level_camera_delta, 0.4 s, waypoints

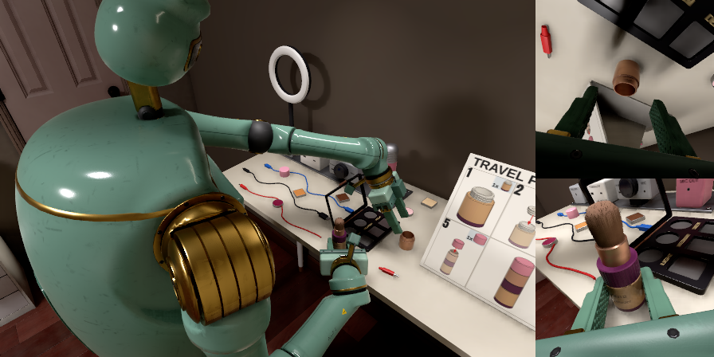R 132 677 675, 7 27 96, 100 0 -7, 37. L 293 624 687, 41 88 -25, 51 1 86, 60. Base. Camera 704, -5 56 83, 100 9 0

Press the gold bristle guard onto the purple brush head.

R500501500500500500463 L505513498500500499500 B500500500
